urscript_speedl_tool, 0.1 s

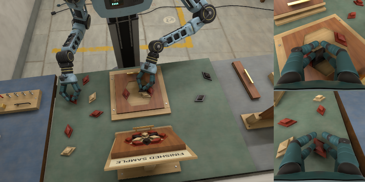R -389 799 413, 8 60 -80, -100 0 -10, 11, tips 19 -14 130, 19 14 130, -19 18 131, -19 -18 131. L 3 784 466, -31 61 -73, -92 0 39, 3, tips 19 10 131, 19 -9 130, -19 -18 131, -19 18 131. Base. Camera 1653, -4 87 49, 100 4 0

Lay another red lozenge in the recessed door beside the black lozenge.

speedl(in_tool([0.000, 0.000, 0.000, 0.00, 0.00, 0.00]), a=5) # right
rq_move(225) # right
set_thumb([0.000, -0.001, 0.013]) # right
set_index([0.000, 0.000, 0.000]) # right
set_middle([0.000, -0.011, -0.004]) # right
set_ring([0.000, 0.000, 0.000]) # right
speedl(in_tool([0.000, 0.000, 0.000, 0.00, 0.00, 0.00]), a=5) # left
rq_move(191) # left
set_thumb([0.000, 0.000, 0.000]) # left
set_index([0.000, -0.011, 0.002]) # left
set_middle([0.000, -0.011, 0.000]) # left
set_ring([0.000, 0.000, 0.000]) # left
set_base([0.000, 0.000, 0.00])
